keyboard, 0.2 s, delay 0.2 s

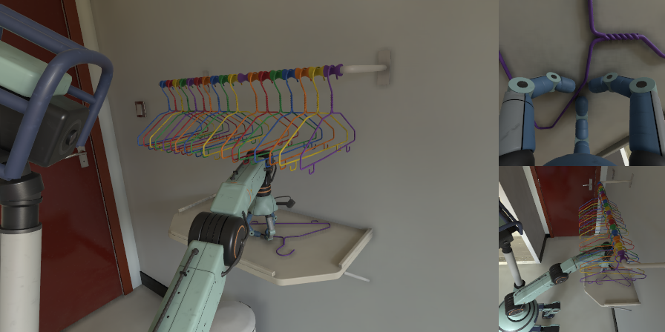R 16 491 892, 0 100 -1, -61 -1 -79, 21, tips 0 -18 132, 16 9 133, -16 9 132. Base. Camera 490, -2 27 96, 100 7 0

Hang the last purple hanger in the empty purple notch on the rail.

> x13 thumb 0 3 0 index -2 -1 0 middle 2 -1 0
